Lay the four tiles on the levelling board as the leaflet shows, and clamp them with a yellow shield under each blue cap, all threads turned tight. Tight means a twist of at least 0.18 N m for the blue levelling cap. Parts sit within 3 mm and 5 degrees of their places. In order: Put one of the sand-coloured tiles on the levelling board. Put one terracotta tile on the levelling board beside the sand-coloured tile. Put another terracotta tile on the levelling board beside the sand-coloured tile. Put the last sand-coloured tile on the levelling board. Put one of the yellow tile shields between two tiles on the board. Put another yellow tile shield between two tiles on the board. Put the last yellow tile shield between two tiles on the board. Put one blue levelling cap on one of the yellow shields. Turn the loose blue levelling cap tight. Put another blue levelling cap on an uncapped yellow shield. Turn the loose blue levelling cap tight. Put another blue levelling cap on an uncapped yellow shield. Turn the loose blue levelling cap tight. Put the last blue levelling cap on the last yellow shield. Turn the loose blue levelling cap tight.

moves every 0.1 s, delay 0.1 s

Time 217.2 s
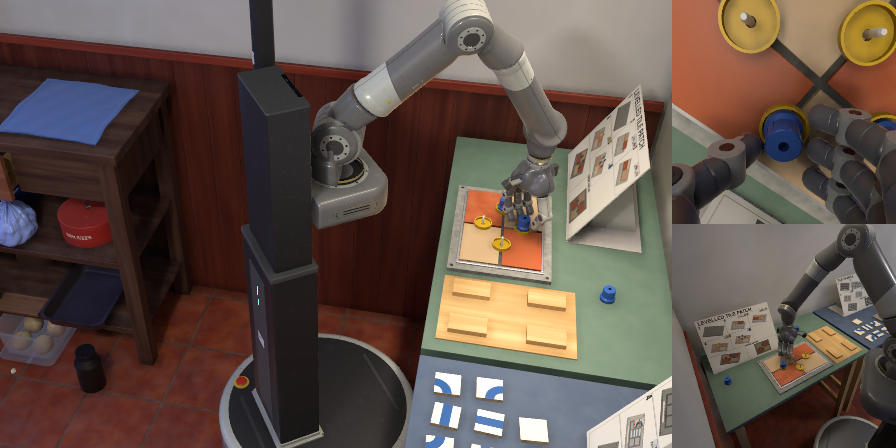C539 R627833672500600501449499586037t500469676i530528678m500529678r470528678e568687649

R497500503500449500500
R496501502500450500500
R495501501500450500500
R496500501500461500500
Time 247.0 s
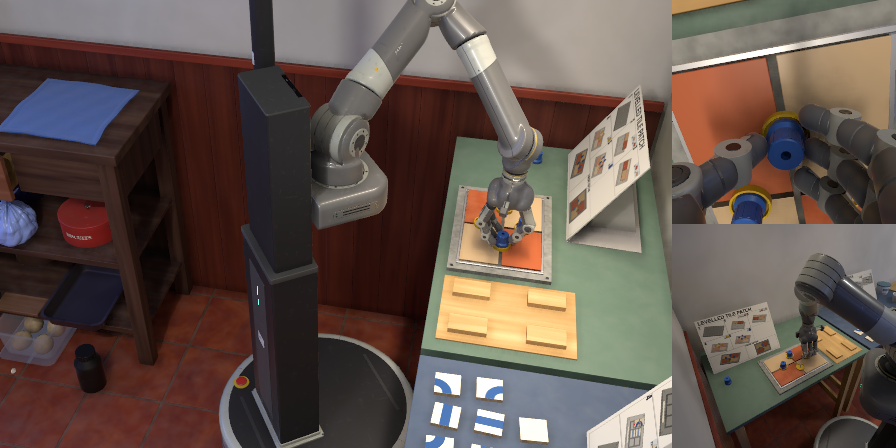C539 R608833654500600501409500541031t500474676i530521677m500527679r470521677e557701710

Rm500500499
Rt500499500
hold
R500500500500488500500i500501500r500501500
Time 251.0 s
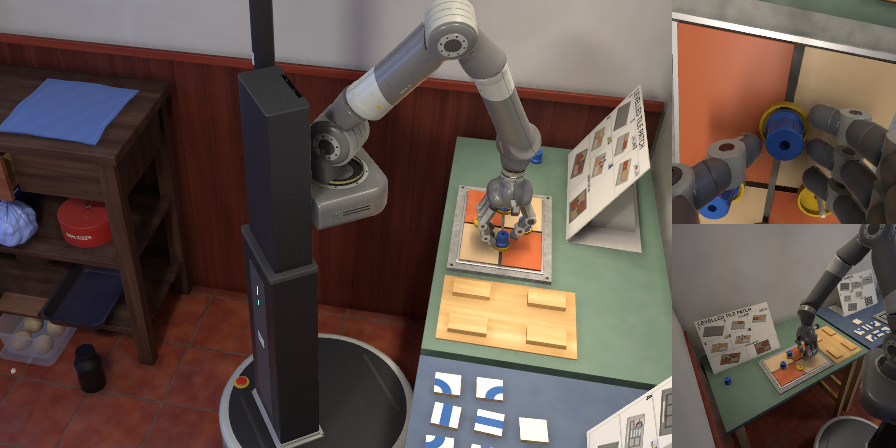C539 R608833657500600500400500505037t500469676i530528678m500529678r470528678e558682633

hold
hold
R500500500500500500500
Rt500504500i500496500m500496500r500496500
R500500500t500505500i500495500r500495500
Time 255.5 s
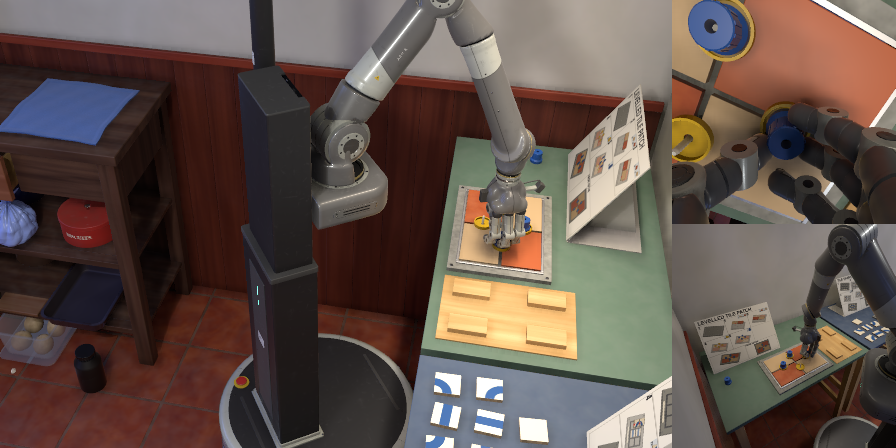C539 R605834654501600500510500400018t500480675i530512678m500521678r470498672e557681678

R502499504501550501500
R503499504501550500500
R504499503500551500500t500521491m500484494
R504499503500551500500
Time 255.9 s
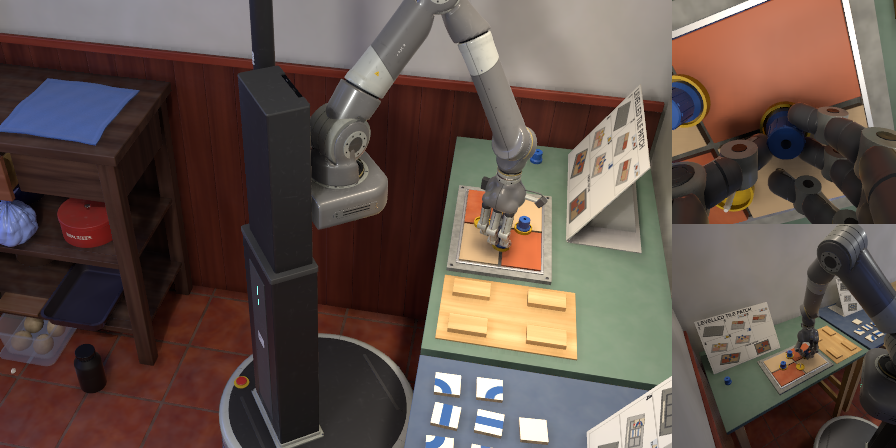C539 R606834656500600500437500423018t500480675i530512678m500521678r470498672e556686690

R505499502501550500500
R505499500501550500500
R505499500500551500500
R504500499500551500500
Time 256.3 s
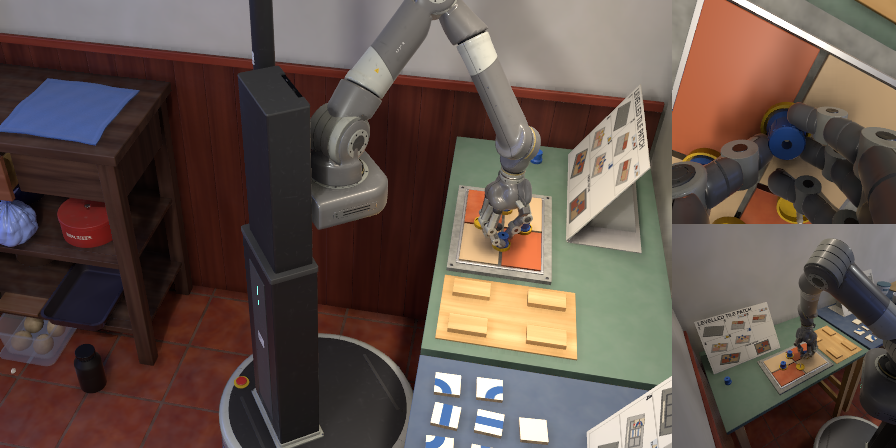C539 R608834657500600500400500490018t500481675i530511678m500521678r470498672e556694702

R504500499501548500500t500520491i500487494m500482493
R502500500501530500500
R500499502500510500500i500492496m500478492
hold
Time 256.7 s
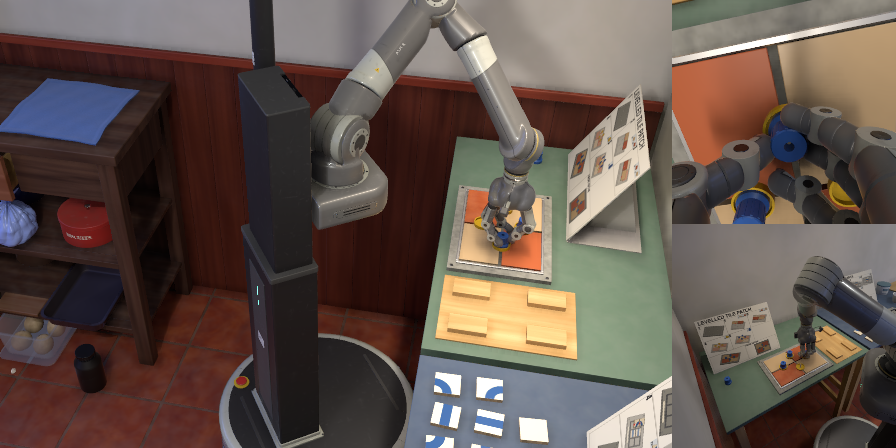C539 R610834655500600501410500544019t500481674i530506676m500524678r470498672e557702711

hold
Rt500514494i500496498m500483494
Rt500505498i500499499m500494498
Rt500499500i500501500m500501500r500501500
Rt500498500i500502500m500502500r500502500
Rt500497500i500504500m500503500r500504500
Rt500496500i500505500m500503500r500505501
Rt500486500i500517500m500511499r500519503
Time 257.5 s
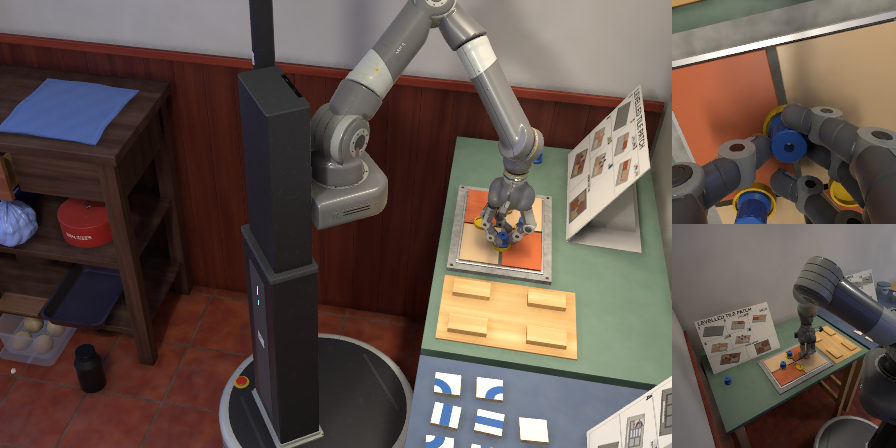C539 R609834655500600500410500544026t500478675i530507676m500528679r470500672e557702711

Rt500485501i500529501r500520504
Rt500490501i500530501m500505500r500522504
Rt500497501i500518501m500498500r500517503
R499500499i500503501m500495500r500512502
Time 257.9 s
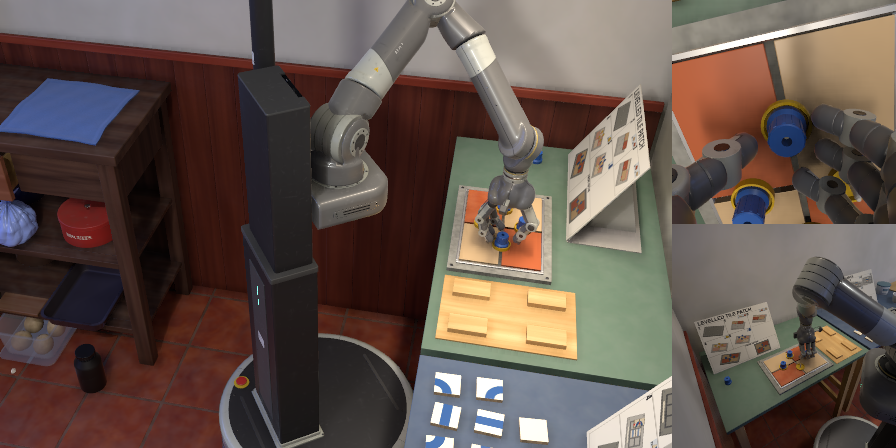C539 R609834657500600500410500544048t500465676i530534677m500536678r470522676e557702712

R499493499t500501500i500496501
R500485502500499500500
R504480511500492500500
R509479522500484500500r500501500
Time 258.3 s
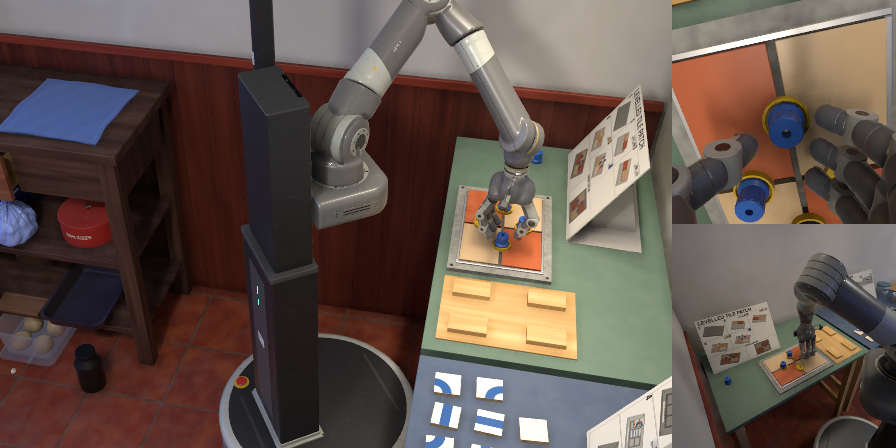C539 R610829657500600500409500542043t500466676i530533678m500532678r470531678e555700711

R516486537500474500500i500499500
R521495550500465500500
R524499555499461500500
R524500557499459500500
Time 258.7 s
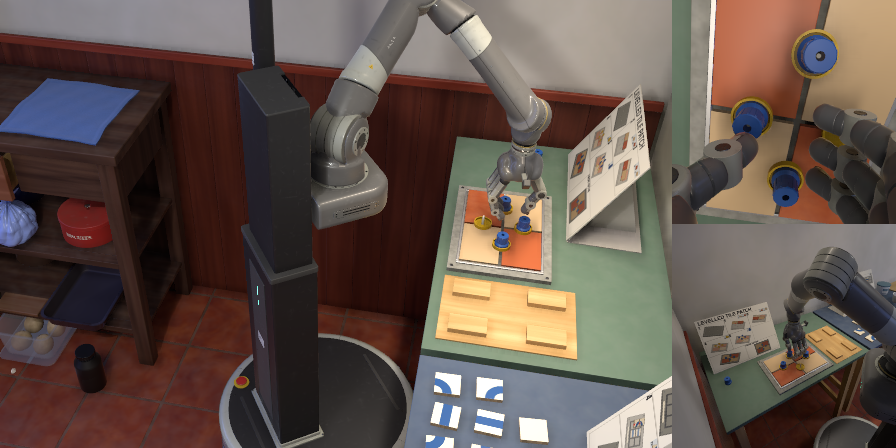C539 R617824675500600500400500499043t500466676i530532678m500532678r470531678e548696713

R524500558500459500500
R524500558501460500500
R524500557501460500500
R524500557501459500500
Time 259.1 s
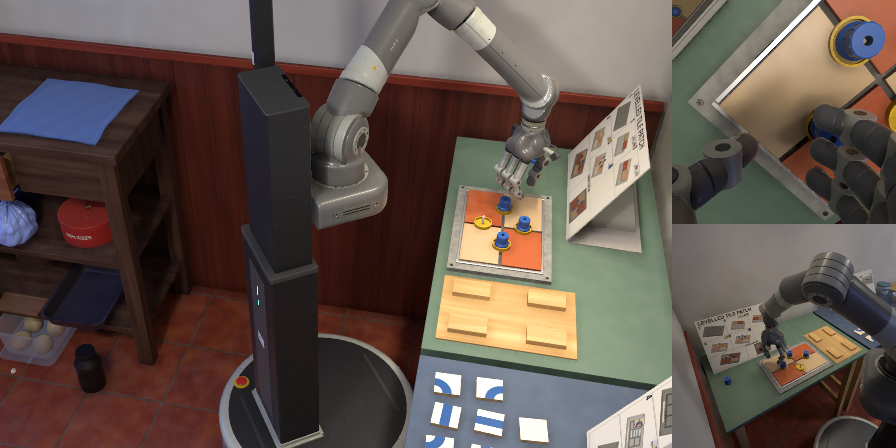C539 R628824701499600499420499440043t500466676i530532678m500532678r470531678e548698715

R524500557501459499500
R524500557501460499500
R524500557501460500500
R524500557500460500500
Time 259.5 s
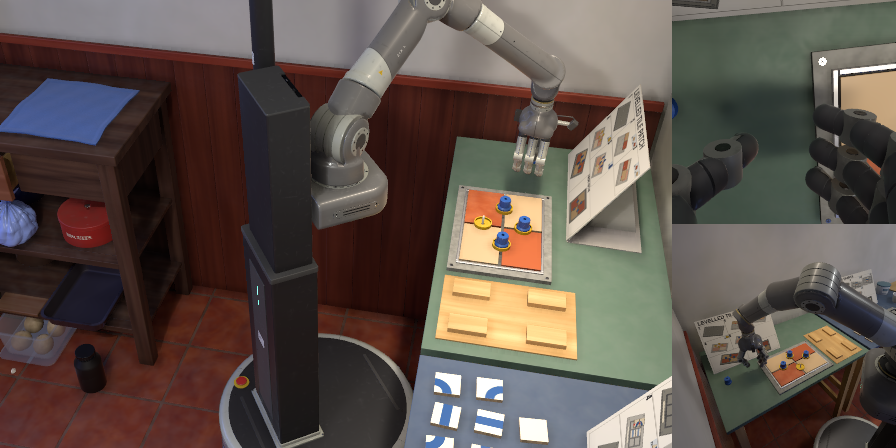C539 R638824727500600499472499404043t500466676i530532678m500532678r470531678e553704717

R524500556501461499500
R522501554501462499500
R519505545501468500500
R515510535501475500500
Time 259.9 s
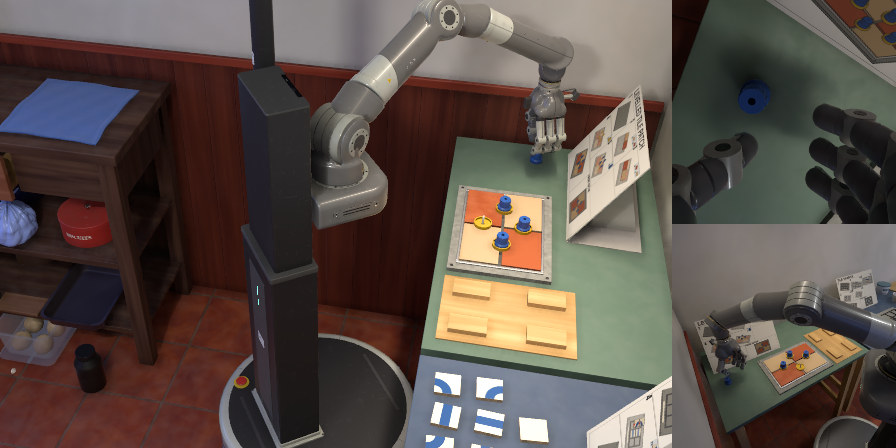C539 R648825751500600498531499405043t500466676i530532678m500532678r470531678e562717718

R509514519502486499500
R503515506
R500509499501500500500
hold
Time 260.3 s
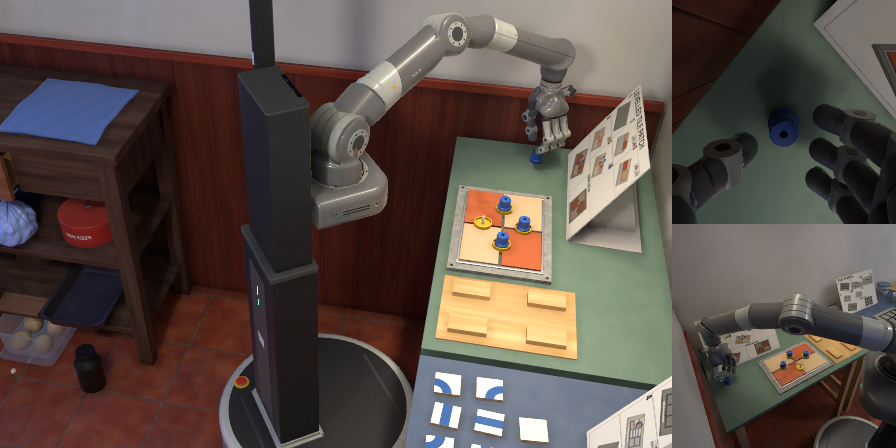C539 R651830759500600499548500412043t500466676i530532678m500532678r470531678e567727719

hold
R500500500
hold
R500501500
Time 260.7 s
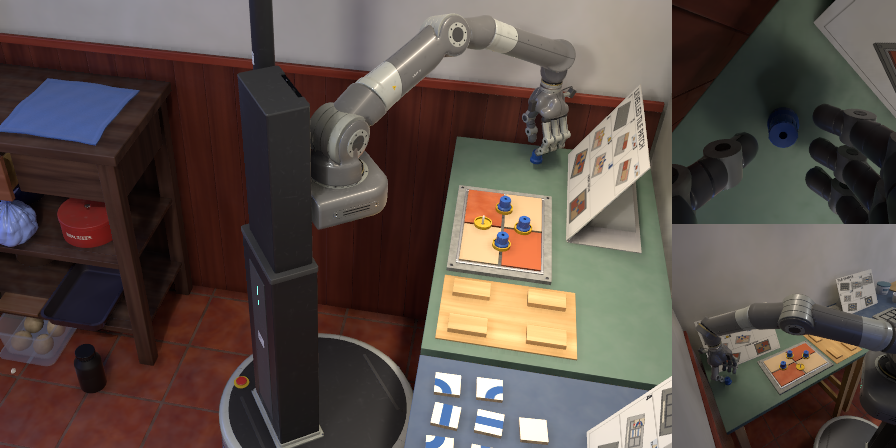C539 R651831759500600500548500412043t500466676i530532678m500532678r470531678e568728719

R500505499
R500510500
R500516500
R500518500
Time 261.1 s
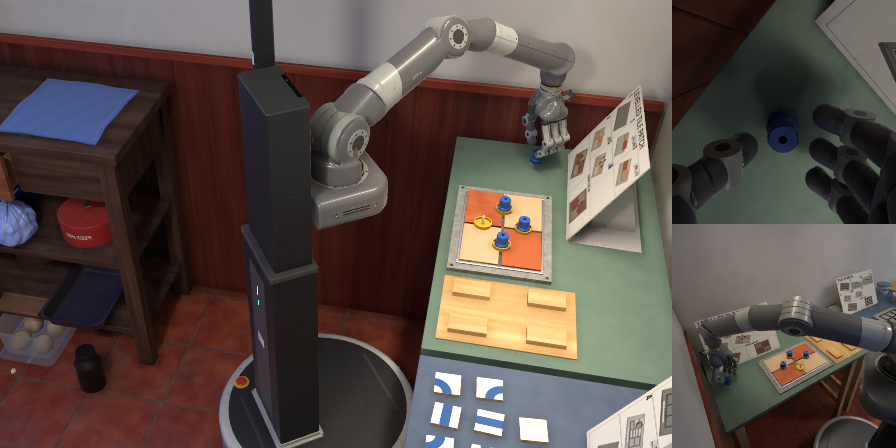C539 R651834759500600500548500412043t500466676i530532678m500532678r470531678e568729719

R500515500
R500510500
R500505500
hold
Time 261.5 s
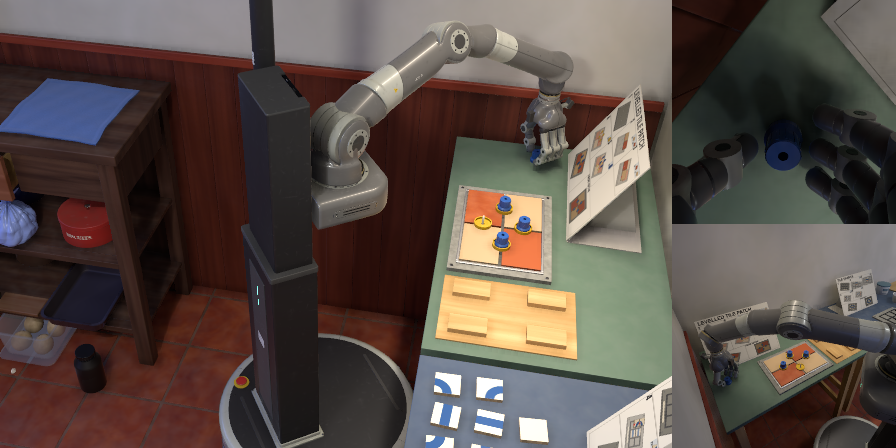C539 R651840759500600500548500412043t500466676i530532678m500532678r470531678e569733720

R500500500
hold
Rt500504500i500496500m500496500r500496500
Rt500512500i500488500m500488500r500488500
Rt500502500i500499500m500499500r500500501
Rt500508498i500496499m500496499r500497499
Rt500503500i500497500m500496500r500496500
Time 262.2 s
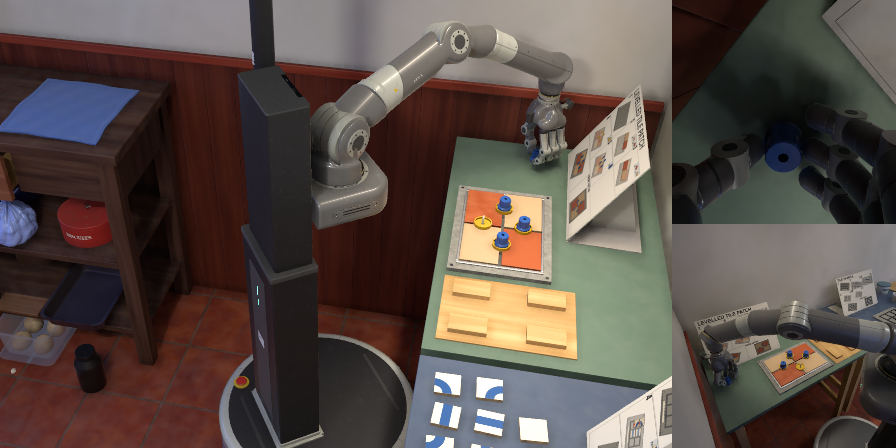C539 R651840759500600500548500412029t500473676i530525678m500525678r470525678e569733720

Rt500505500m500495500
Rt500498500i500496500m500501500
Rt500504499i500498499m500497499r500499499
Rt500514495i500494498m500492498r500495498
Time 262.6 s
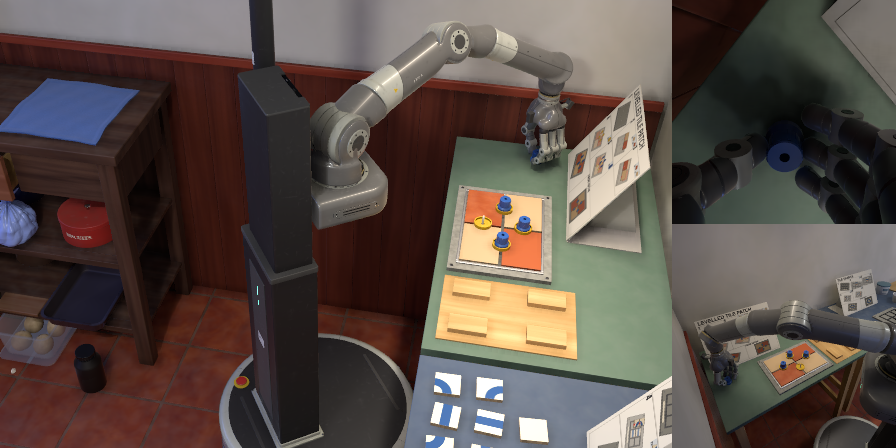C539 R651840759500600500548500412027t500474676i530522678m500524678r470521678e569733720

Rt500523491i500490496m500487496r500490496
R500498500t500523490i500490496m500485495r500489496
R500493499t500520492i500492498m500481494
R500485499t500513495i500497500m500477493r500497499
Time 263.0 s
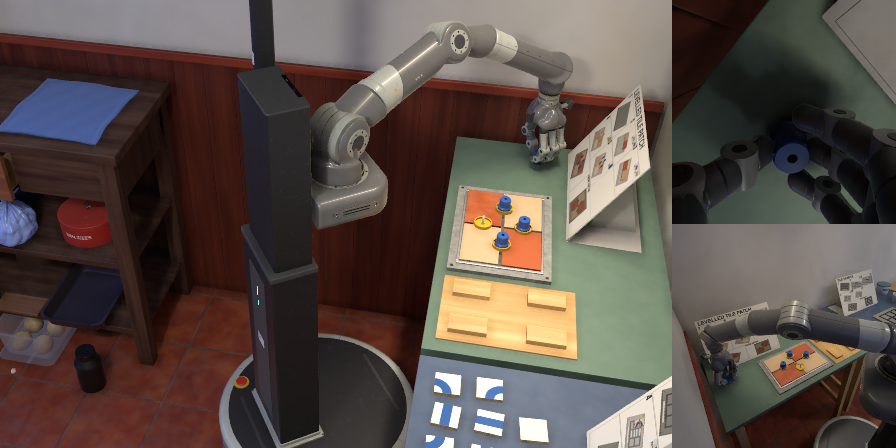C539 R651840759500600500548500412023t500482673i530513674m500528679r470513675e569733720

R500474500t500509497m500479494r500500501
R498466498500496500500t500507498i500502501m500481495r500502501
R492467488500481500500t500505499i500503501m500482495r500503502
R486473477500466500500t500503499i500504501m500484495r500503501
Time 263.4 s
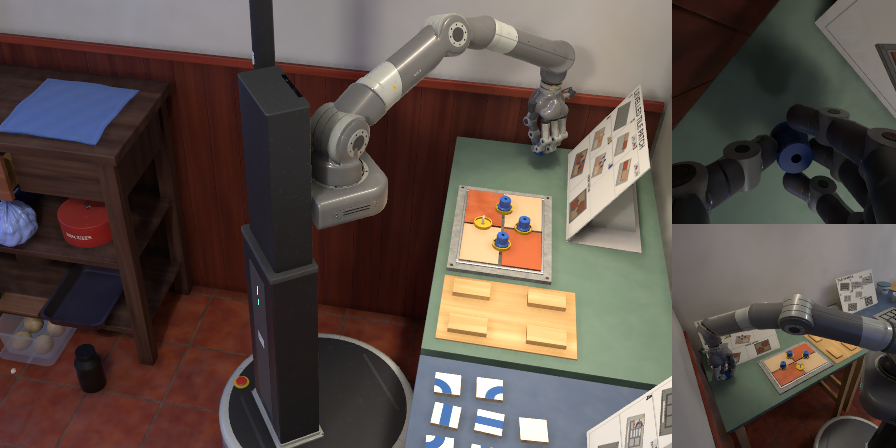C539 R651829758500600500550500413023t500483673i530511674m500529680r470511674e567726719

R482484470500457501500t500502499i500504501m500485496r500504501
R480494468499452501500t500502499i500504501m500487496r500503501
R479500468499451501500i500503501m500485496r500503501
R479500469500451501500t500505499i500501501r500501501
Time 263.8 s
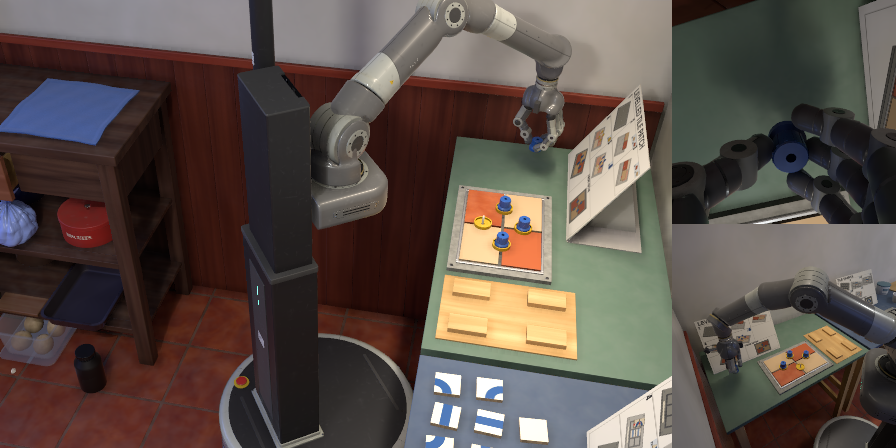C539 R644822746500600500591500459024t500479675i530515676m500527679r470515676e563708710

R480499468500451500500t500508498i500499500m500486496r500499500
R480499467499451500500t500509497
R479500468499451501500
R479500468499451501500t500508497m500488496
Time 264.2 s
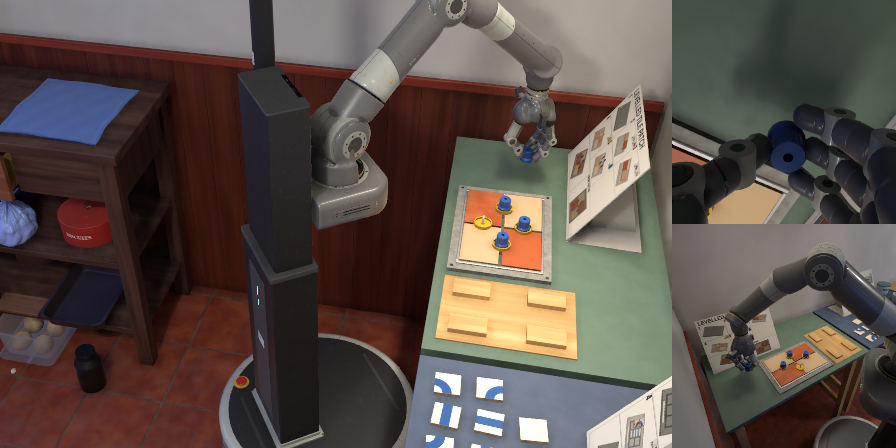C539 R635822732501600500594499533024t500478675i530516676m500525679r470515676e562695697

R480500467499451501500t500507498m500489497
R480500468500451501500r500501500
R480500468500451501500t500506498i500501500m500487496
R480499468499451500500
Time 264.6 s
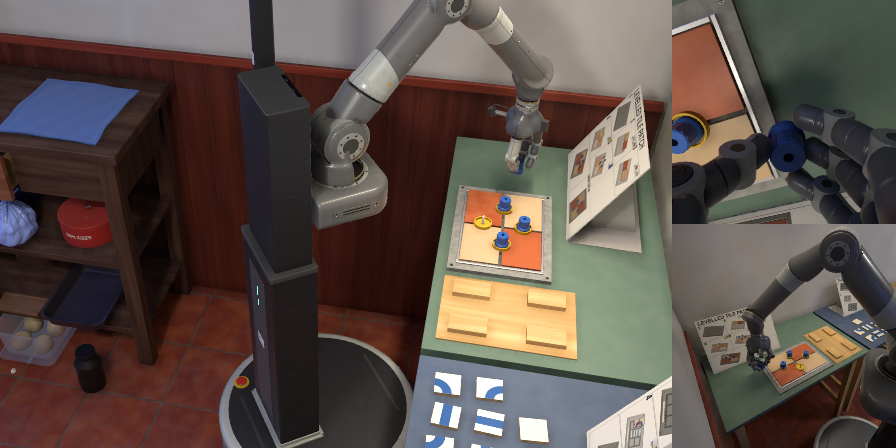C539 R625822718500600500545500589024t500478675i530515676m500526679r470515676e560686683

R480499468499451500500
R479500468500450501500
R480500468500451501500
R480500467499451501500
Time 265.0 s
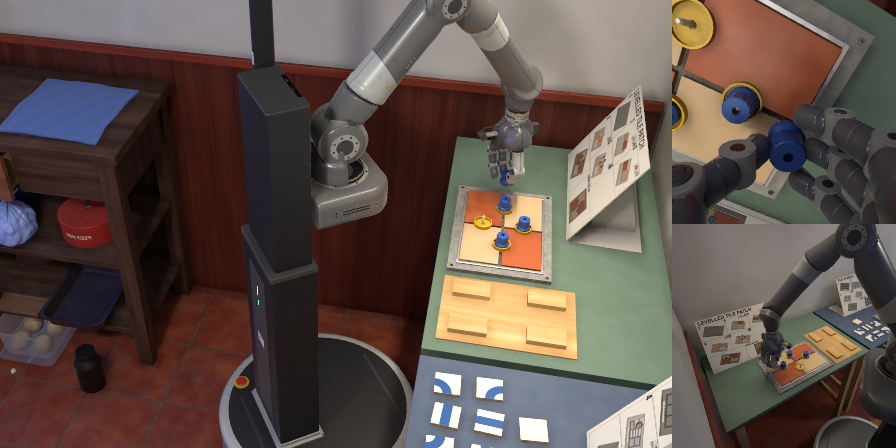C539 R616822703501600500470500595024t500478675i530516676m500525679r470516676e558680669

R479500468499451501500e490490476
R479500468500451501500
R480500469500452500500
R482500470500455500500
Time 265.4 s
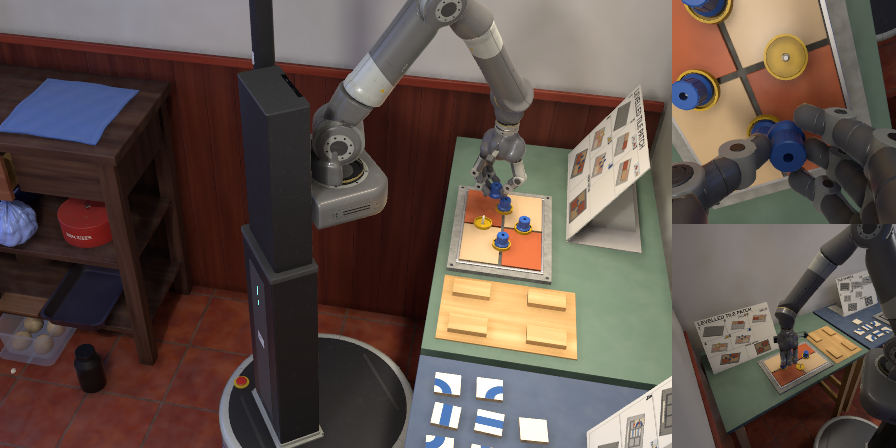C539 R607822689500600500412500548024t500478675i530516676m500525679r470516676e553676658

R484502475500461501500
R487504480500468501500
R491508487500480500500e502503484
R496510494500491500500e507505489
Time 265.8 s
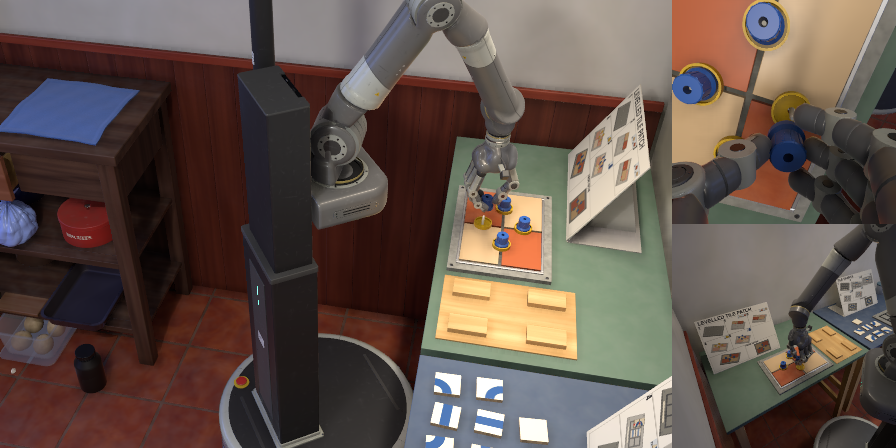C539 R600823677500600500401500489024t500478675i530516676m500525679r470516676e549674648

R499507498
R500503500
R500500500499500500500
hold
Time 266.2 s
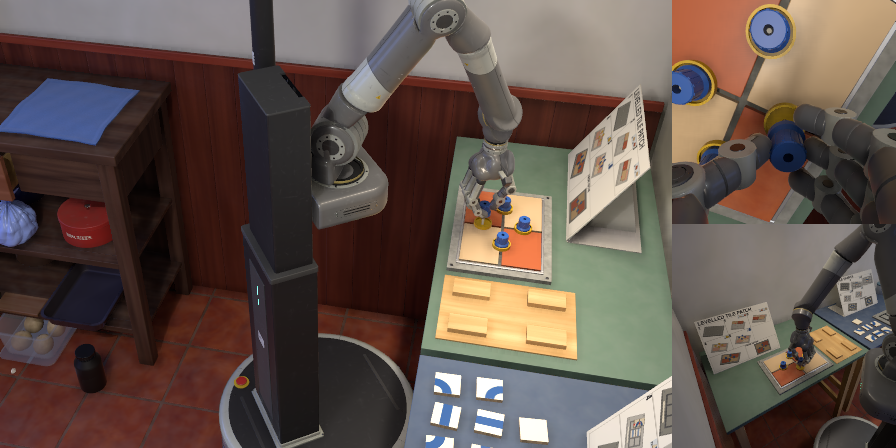C539 R599826676500600500402500481024t500478675i530516676m500525679r470516676e552675645

R500500500
hold
R500503500
R500507500
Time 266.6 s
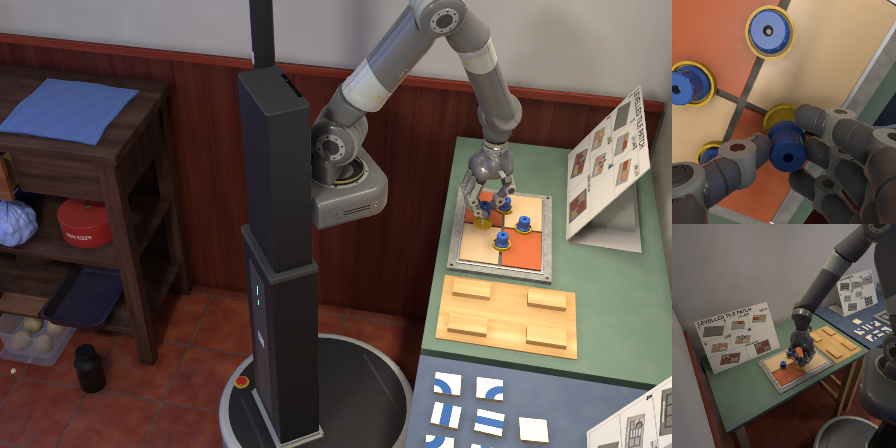C539 R599826676500600500402500480024t500478675i530516676m500525679r470516676e552675645

R500510500
R500510499
R500509500
R500507500
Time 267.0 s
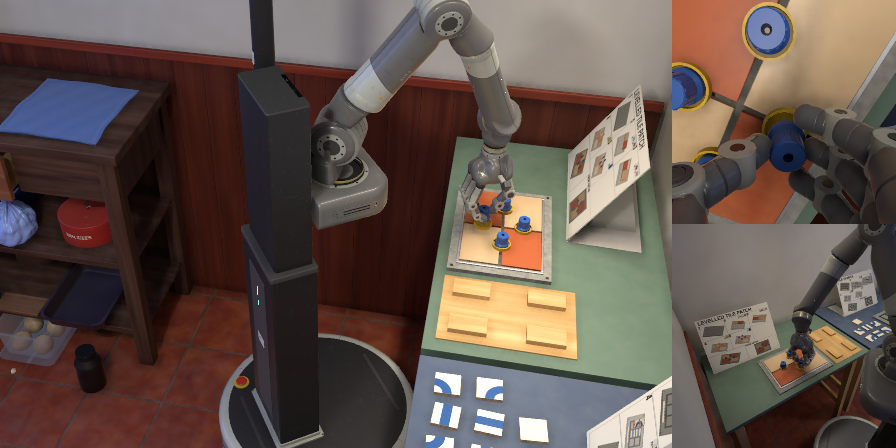C539 R599830676500600500402500481024t500478675i530516676m500525679r470516676e555677646

hold
R500501500t500509497i500499500r500499500
hold
Rt500510497
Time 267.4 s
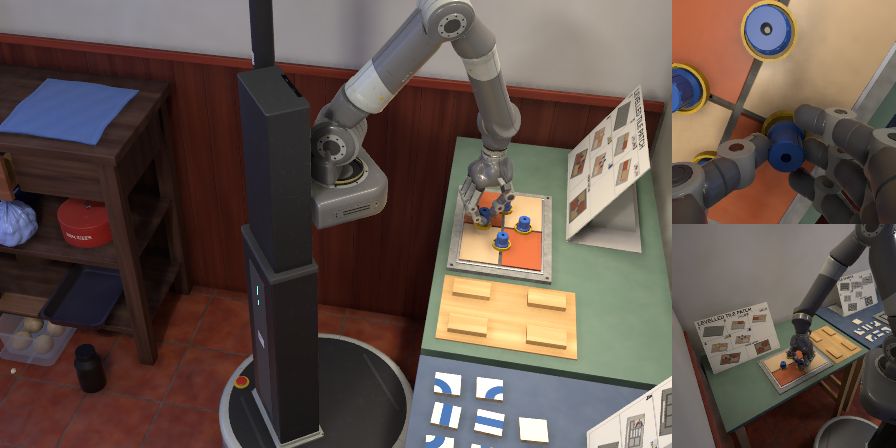C539 R599831676500600500402500480024t500477676i530516676m500524678r470515676e556678646

R500501500500503500500t500509497m500487496
R499501500501522500500
R499501499501542500500
R499501499500550500500
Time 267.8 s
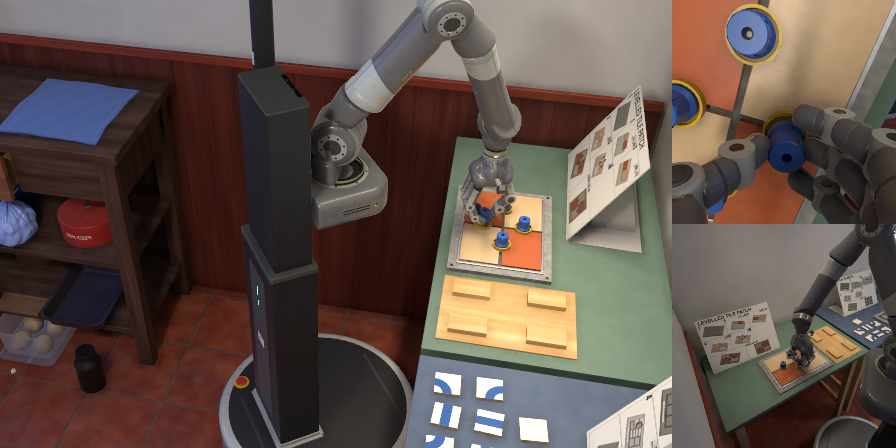C539 R599831675500600500400500503024t500477676i530515676m500524678r470515676e556678647

R499501500500551500500
R499501500500552499500
R499501500500552500500t500508498m500488497
R499501500500552500500
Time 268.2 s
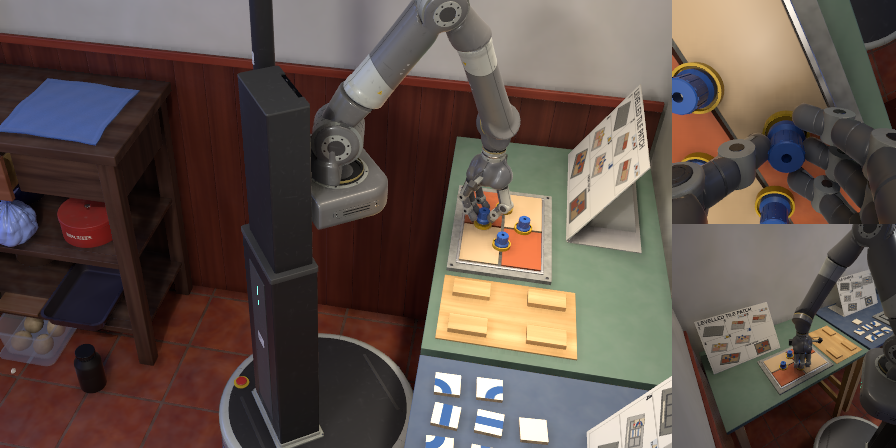C539 R599831675501600500432500573024t500477676i530515676m500524678r470515676e554676654

R499501500500552500500
R499501501500551500500
R500501501500551500500t500507498i500501501m500489497r500501501
R500501501500552500500m500490497
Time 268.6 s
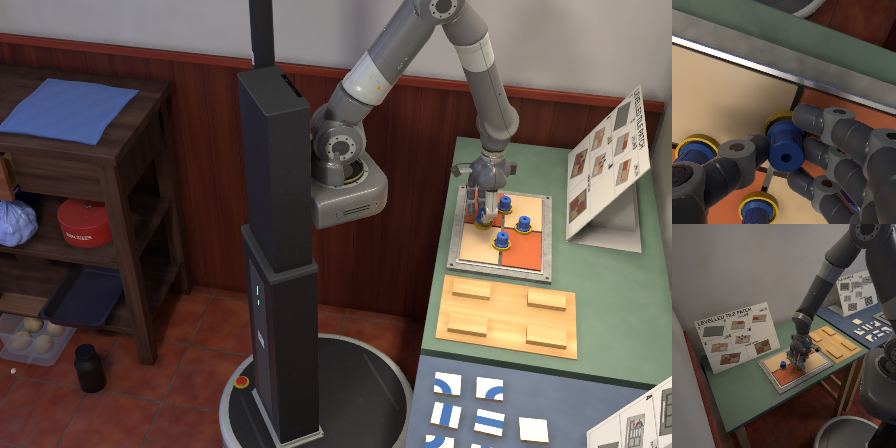C539 R599831675501600500504500600024t500477676i530515676m500524678r470515676e553676661

R500501501500552500500t500506498
R500501501500551500500r500501500
R500501501500552500500t500505498i500501500e496501522
R500501500500552500500m500491498
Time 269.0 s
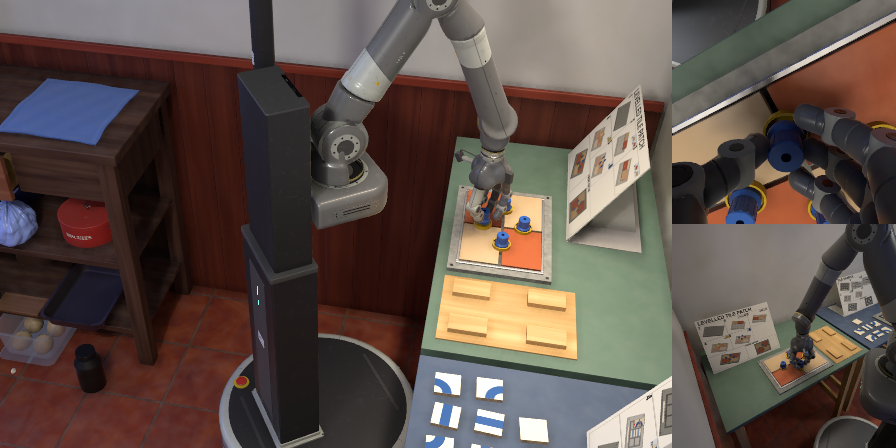C539 R598831675500600500574500568024t500477676i530516677m500524678r470516677e551676668

R500501500499552500500
R500501500500552500500t500506498m500490497
R501501501500552499500t500507498i500499500m500489497r500499500
R501501500500552499500t500508498
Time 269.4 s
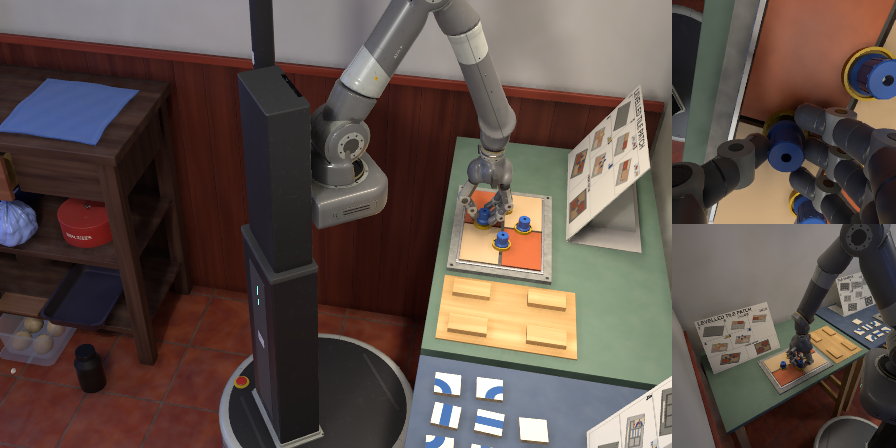C539 R598832676500600500600500495024t500477676i530517677m500524678r470516677e549676677

R500501500500551500500m500489497
R500501500500551500500
R501501500500552500500t500507498m500490497
R501501500500552500500r500501500
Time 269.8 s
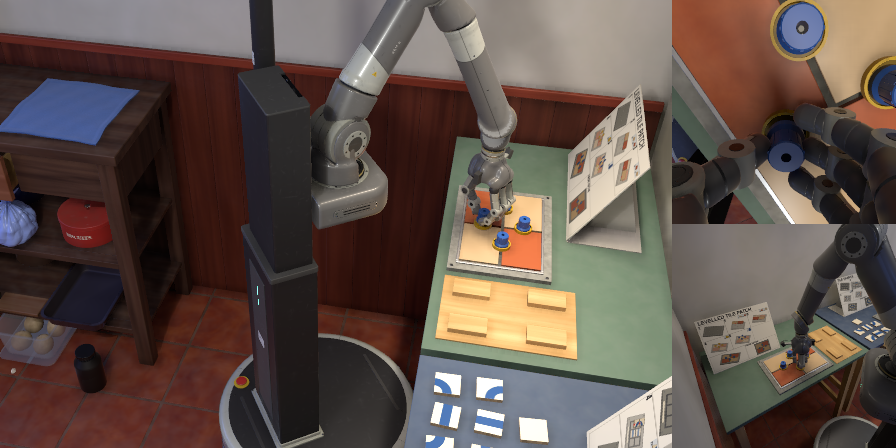C539 R599832676500600499567499426024t500477676i530516677m500524678r470516677e548678685

R501501500500552500500t500506498i500501500
R500501499500552500500t500505498m500491497
R500501499500552500500
R500501500500551500500m500490497
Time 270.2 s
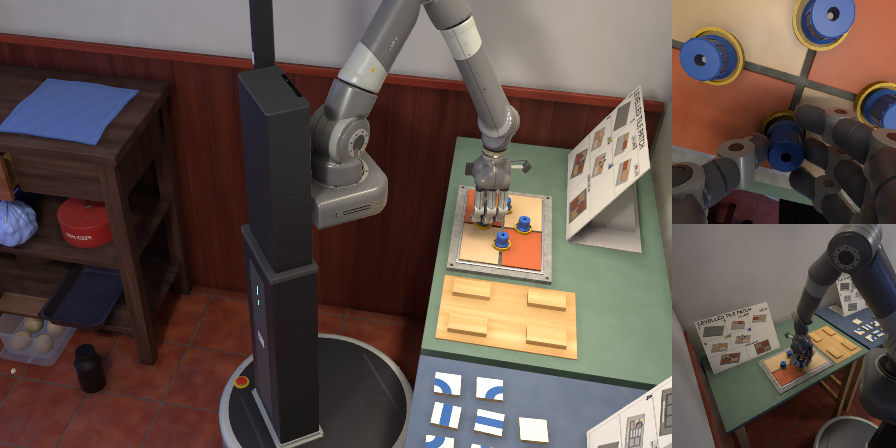C539 R599832676500600500493500400025t500476676i530517677m500524678r470516677e546681695

R500501500500551499500t500508498i500499500r500499500
R500501500500551499500t500509497m500489497
R500501500500551500500t500510497
R500501499500551500500t500509497
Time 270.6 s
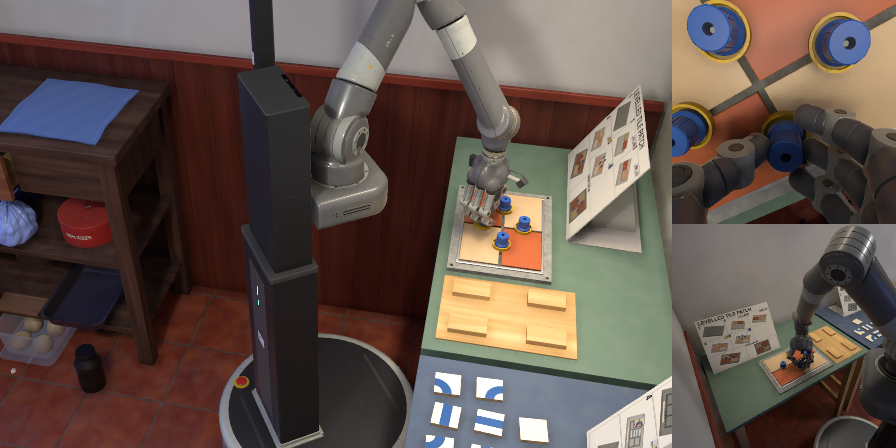C539 R599832676500600500424500435024t500477676i530516677m500524678r470516677e543686705

R500501499500551500500
R500501499500551500500t500507498m500490497
R500501500500547500500
R500501500500529500500r500501500
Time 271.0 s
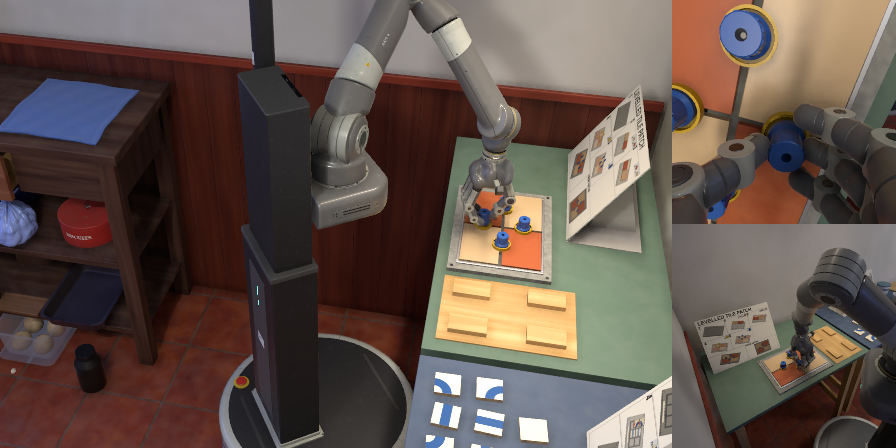C539 R599832675500600500400500507024t500477676i530516677m500524678r470516677e541695717

Rt500506498i500501500
Rm500491497
hold
Rt500505499m500492498
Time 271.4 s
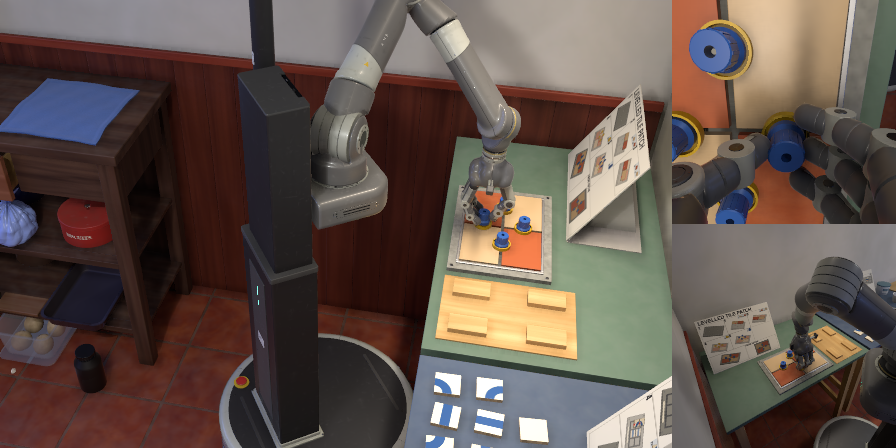C539 R599832675500600500403500524024t500477676i530517677m500525678r470516677e540698720

Rt500502500m500497500
Rt500499500m500501500r500501500
Rt500498500i500502500m500502500r500502500
Rt500496500i500504500m500503500r500504500
Rt500495500i500505500m500504500r500505500
Rt500494500i500509501m500505500r500509501
Rm500501500r500508501
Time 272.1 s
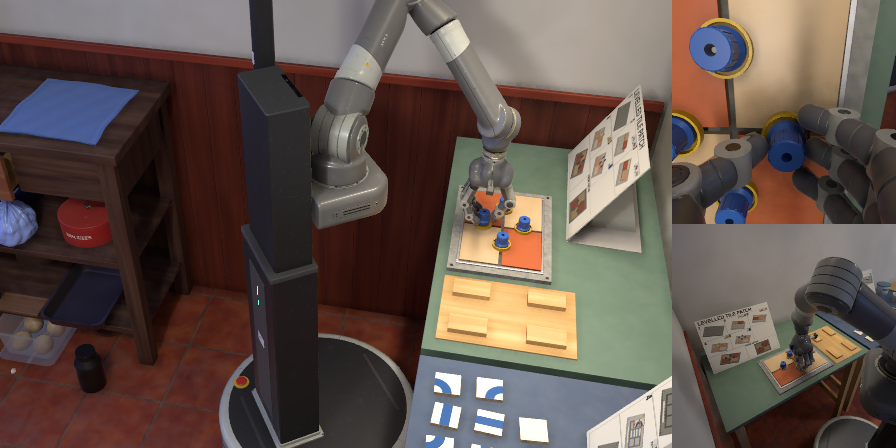C539 R599832675500600500403500523032t500473676i530520677m500528679r470520677e540698720

Ri500506501
Rm500498499r500503500
R500500500500497500500r500502500
R499500500500478500500
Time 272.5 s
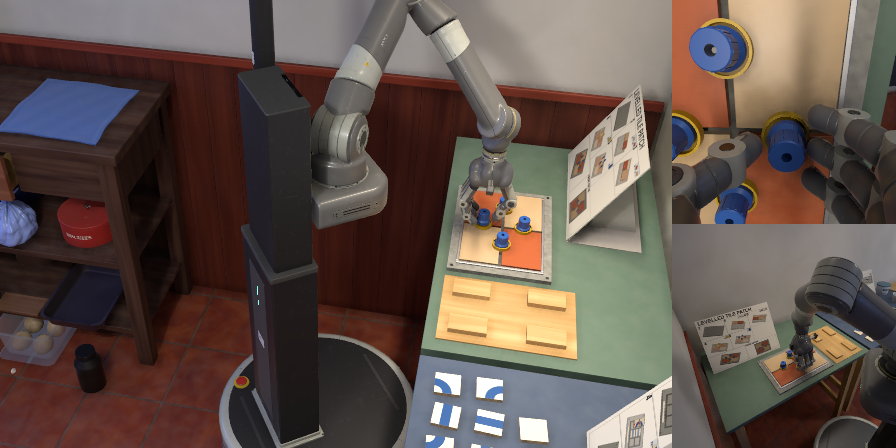C539 R599832675500600500403500523037t500469676i530527678m500529679r470527678e540698720

R499500500500459500500i500501500
R500499499500451500500
R500499500500449500500
R499499501500449500500
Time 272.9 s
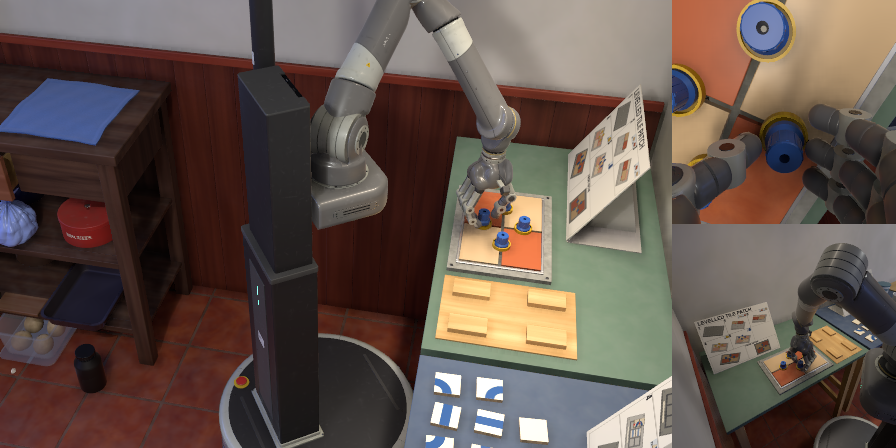C539 R599832675500600500404500471036t500469676i530528678m500528678r470528678e542692713

R499499500500449500500
R500499499500449500500
R500500499500450500500
R500500500500450500500
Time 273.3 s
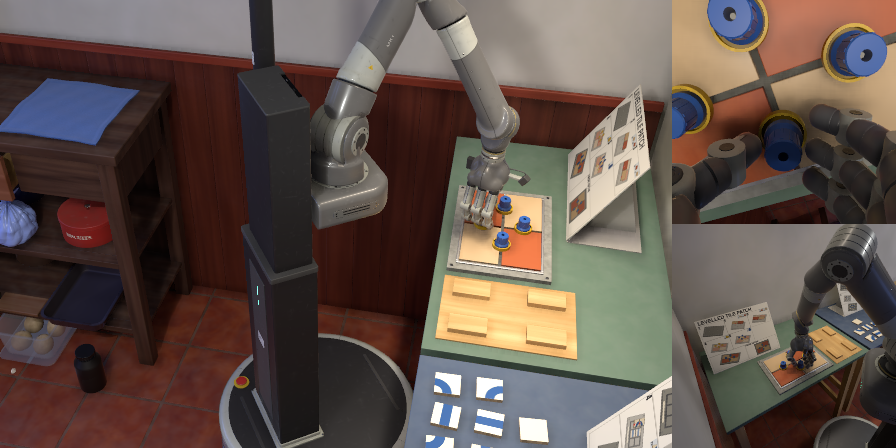C539 R599832675500600500454500411036t500469676i530529678m500528678r470528678e544684701

R500500500500450500500
R500499500500449501500
R500500500499449501500
R501500500500450500500
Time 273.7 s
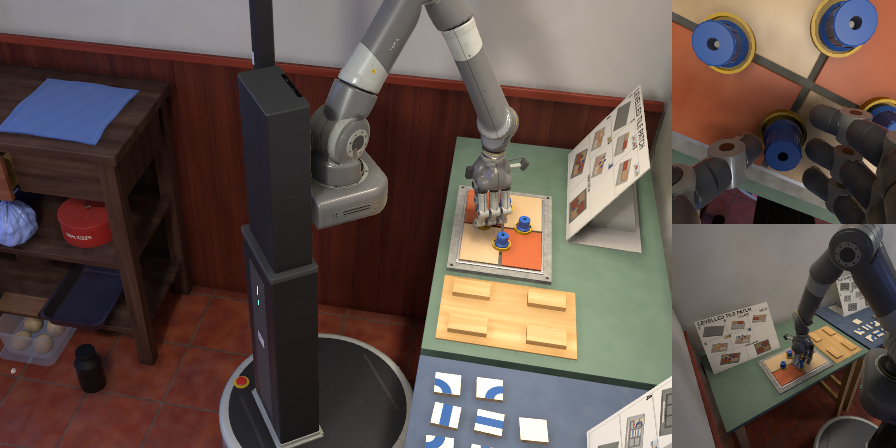C539 R599832675500600499530500405036t500469676i530529678m500528678r470528678e547680691

R500500500500450500500
R500499500500450500500
R500500500500450501500
R500500500500449501500
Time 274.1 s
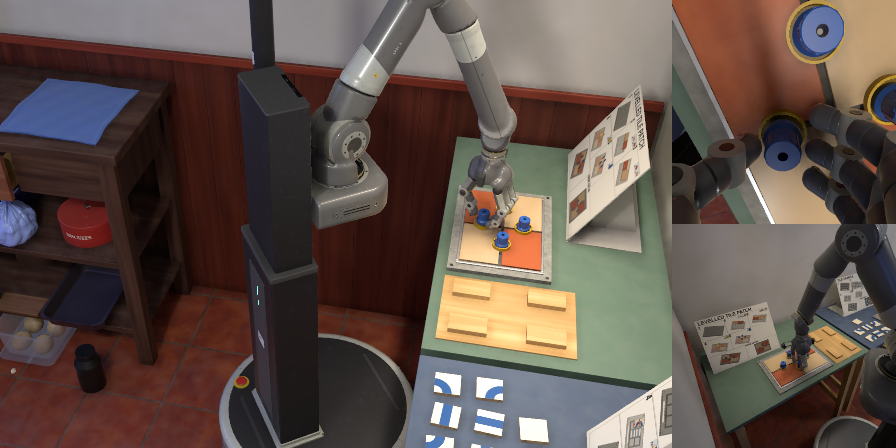C539 R599832675501600499589499454036t500469676i530529678m500528678r470528678e549678682

R500500500500449500500
R500500500500450500500
R500500500500450501500
R500500501500450501500
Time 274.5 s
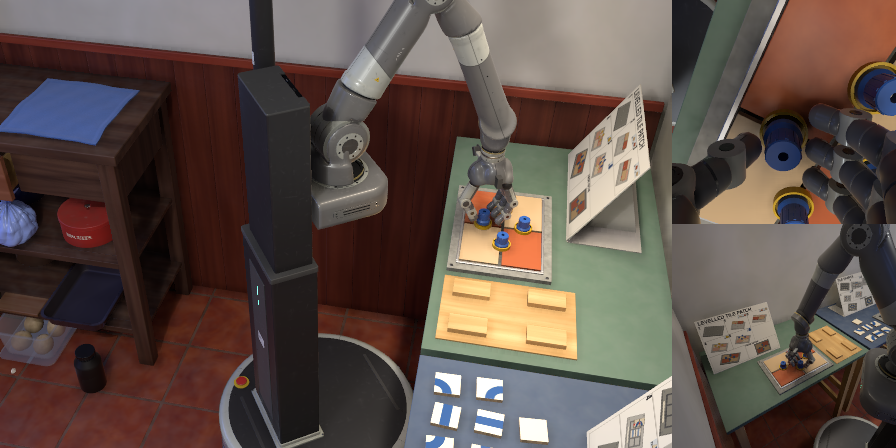C539 R599832676501600499595499531036t500469676i530529678m500528678r470528678e551676674

R500499500500450500500
R499499500500449500500
R499500500500449500500
R500501500500450500500
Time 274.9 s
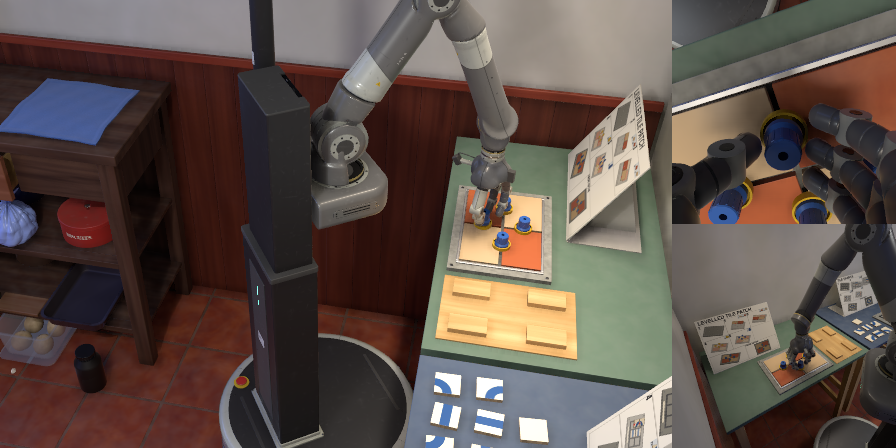C539 R599832676501600499544500590036t500469676i530529678m500528678r470528678e552676666

R500500500500450501500e503501486
R499500500500449501500
R500500500500449500500
R500500499500450500500
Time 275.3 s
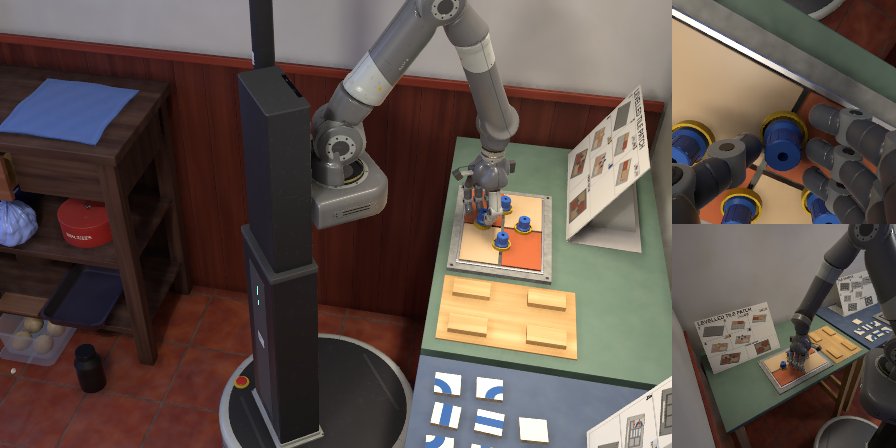C539 R599832676501600500468500595036t500469676i530529678m500528678r470528678e554676659

R500500499500450500500
R500500500500449500500
R499500500500449500500
R500500500500450500500
